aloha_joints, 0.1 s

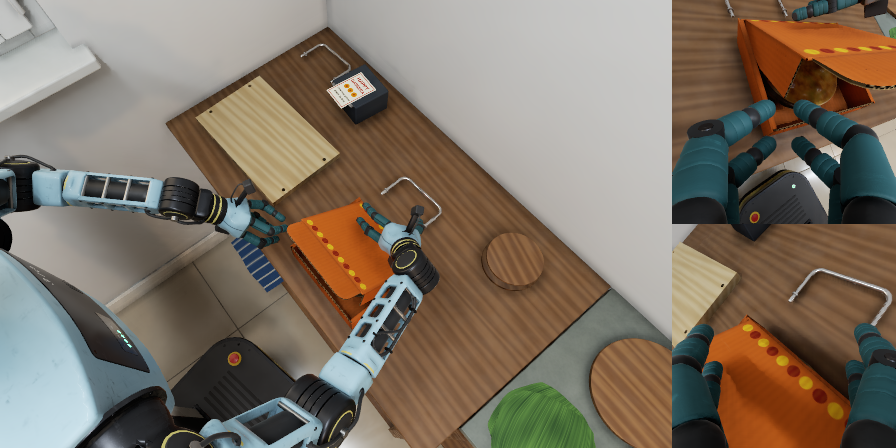R joints 26 12 -15 60 59 -51 56, 621 -130 917, 49 58 -64, 49 -80 -35, 112, tips 19 -66 131, 19 66 131, -19 66 131, -19 -66 131. L joints 14 43 -54 114 -151 39 -55, 436 45 956, 49 -56 -67, -49 -81 31, 14, tips 19 15 131, 19 -15 131, -19 -15 131, -19 15 131. Torso joints 865. Base. Camera 237 -342 1854, 29 30 -91, 65 -76 -4
[0.253, 0.749, -0.945, 1.987, -2.641, 0.677, -0.958, 0.13, 0.019, 0.015, 0.131, 0.019, -0.015, 0.131, -0.019, -0.015, 0.131, -0.019, 0.015, 0.131, 0.454, 0.206, -0.259, 1.042, 1.037, -0.889, 0.980, 1.00, 0.019, -0.066, 0.131, 0.019, 0.066, 0.131, -0.019, 0.066, 0.131, -0.019, -0.066, 0.131, 0.865, 0.000, 0.000, 0.000]

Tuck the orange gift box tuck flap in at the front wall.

[0.197, 0.748, -0.892, 2.073, -2.625, 0.762, -0.824, 0.01, 0.019, 0.010, 0.130, 0.019, -0.008, 0.130, -0.019, -0.008, 0.130, -0.019, 0.008, 0.130, 0.458, 0.188, -0.252, 0.973, 1.068, -0.862, 0.917, 1.00, 0.019, -0.066, 0.131, 0.019, 0.066, 0.131, -0.019, 0.065, 0.131, -0.019, -0.066, 0.131, 0.865, 0.000, 0.000, 0.000]
